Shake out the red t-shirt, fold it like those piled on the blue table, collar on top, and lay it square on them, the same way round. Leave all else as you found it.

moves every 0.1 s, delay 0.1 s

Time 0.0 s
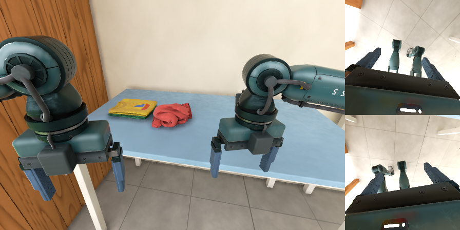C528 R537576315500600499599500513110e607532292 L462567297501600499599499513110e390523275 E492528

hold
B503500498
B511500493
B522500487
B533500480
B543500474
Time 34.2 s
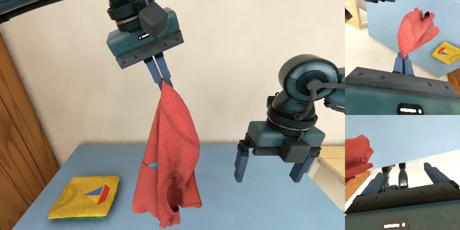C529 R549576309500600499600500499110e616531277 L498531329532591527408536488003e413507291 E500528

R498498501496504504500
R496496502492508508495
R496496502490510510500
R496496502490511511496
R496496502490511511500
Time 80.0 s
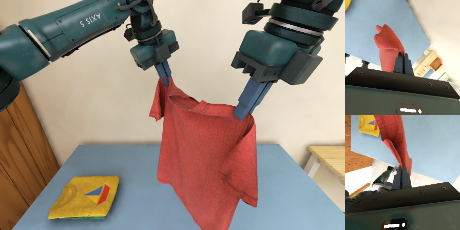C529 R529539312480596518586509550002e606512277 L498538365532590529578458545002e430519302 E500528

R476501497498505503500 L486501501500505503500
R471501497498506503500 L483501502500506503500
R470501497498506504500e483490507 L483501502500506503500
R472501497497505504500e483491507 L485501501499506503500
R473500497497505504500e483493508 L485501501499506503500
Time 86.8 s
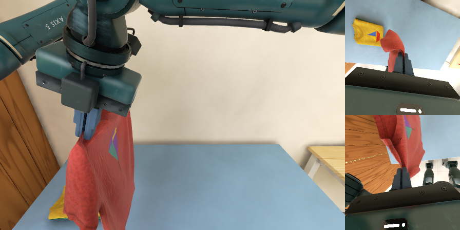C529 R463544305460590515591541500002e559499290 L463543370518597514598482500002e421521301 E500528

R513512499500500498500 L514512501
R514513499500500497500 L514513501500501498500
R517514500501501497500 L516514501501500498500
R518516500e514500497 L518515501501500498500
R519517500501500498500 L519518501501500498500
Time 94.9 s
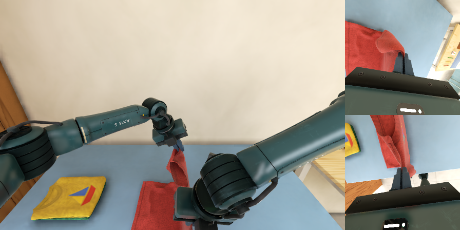C529 R509605303483595526599517500002e585518296 L509604369542588521590457500002e429554308 E500528

R485500499 L485500499 B502485500
R484499498 L485500498 B502485500
R485500498e483498505 L485500498 B501485500
R484500498e482498504 L484500499 B501484500
R483500498e482499504 L484500498 B501483500
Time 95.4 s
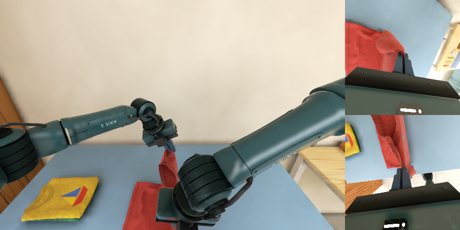C529 R500605302483595526599517500002e575518299 L500605369542588521590457500002e421554306 E500528

R484500499 L484501498 B502483500
R484500499 L484500499 B502484500
R484500499 L484500499500501500500 B501484500
R483500498500501500500 L483500498 B501483500
R483500497 L483499498 B502483500
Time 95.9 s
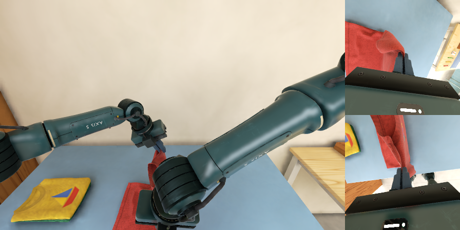C529 R490605301483595526599517500002e565518301 L491605368542588521590457499002e414555303 E500528

R483500499 L484500498 B502483500
R483500499 L483501499 B501483500
R483499498 L483500499 B501483501
R483499498 L484499498 B502483501
R484500499 L483500498 B502483500
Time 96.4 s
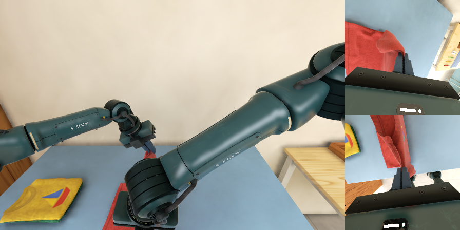C529 R481605301484595526599517499002e555520303 L481604367542588521590457499002e407555300 E500528

R484501499 L483500499 B501483500
R484500498 L484500498 B501484500
R484499498 L485500498 B501484500
R484500499 L485500499 B502484500
R485501499 L485500499 B502485500
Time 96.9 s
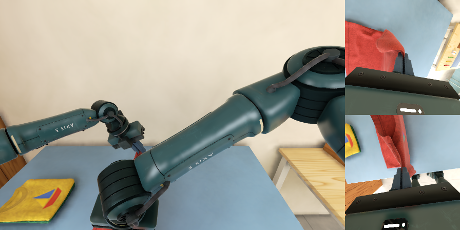C529 R473605300484595526599517499002e548521303 L473605366542588521590457499002e401555297 E500528

R485500498 L485500499 B501485500
R485499498e486499497 L485500498 B501485500
R486499498 L487499498 B501486500
R487500499 L487500499 B501487500
R487501499 L487501499 B501487500
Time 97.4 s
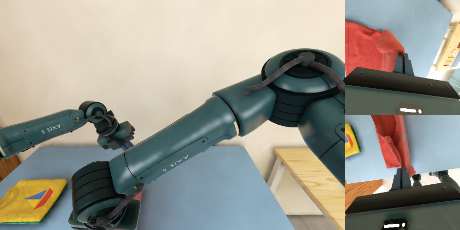C529 R464605299484595526599517499002e539522301 L464604366542588521590457499002e396555293 E500528

R487500499 L487500499 B501487500
R488500499 L488500499 B501488500
R489500499 L489500499 B501489500
R489500499 L489500499 B501489500
R490500499 L490500499 B501489500
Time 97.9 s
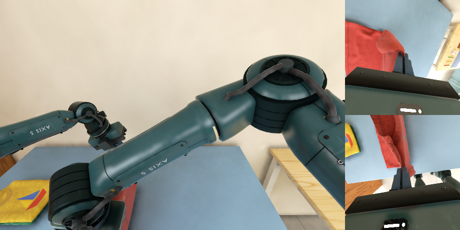C529 R457605299484595526599517499002e534523300 L458605365542588521590457499002e392556291 E500528

R491499499 L491500499 B501490500
R491500499 L491499499 B501491500
R491500500 L491499499 B501492501
R493500499 L493500500 B501493501
R494500499 L494500500 B500494500
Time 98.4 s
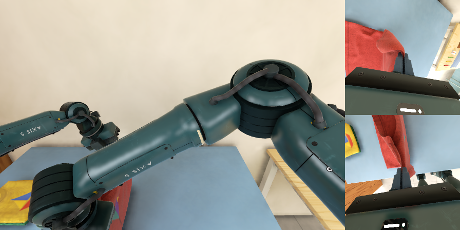C529 R452605299484595526599517499002e529525299 L453604365542588521590457499002e390556289 E500528

R494500499 L494500500 B500494499
R495500499 L495500499 B501495500
R496500500 L496500499 B501496500
R497500500 L497501500 B500497500
R497500500 L497500500 B500497500
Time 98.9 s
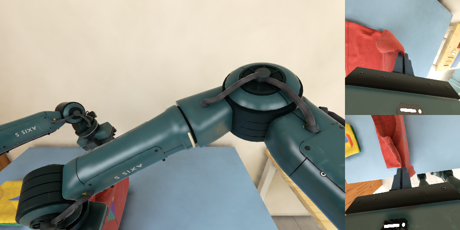C529 R449605298484595526599517499002e527525298 L450604365542588521590457499002e388556287 E500528

hold
L499500500
R500500500
hold
hold
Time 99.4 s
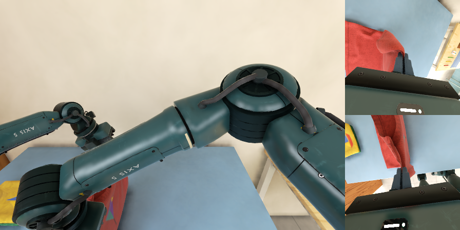C529 R449605298484595526599517499002e526526298 L449604365542588521590457499002e388556287 E500528

hold
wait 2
R500499500 L500499500
Re501502500 Le500502500
Re502504499 Le500505500
Re503506499 Le500507500
